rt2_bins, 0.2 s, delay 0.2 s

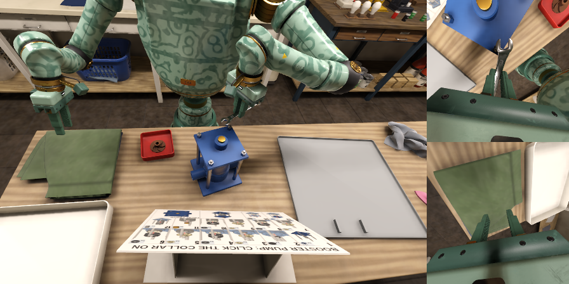R 445 -316 171, 34 -2 -94, 91 25 33, 38. L 312 201 219, -1 0 -100, -68 -73 0, 13. Base. Camera 770 148 660, -59 -2 -81, -14 99 8

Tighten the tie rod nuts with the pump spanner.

0 128 128 128 128 128 128 167 127 132 114 128 128 120 254 128 128 128
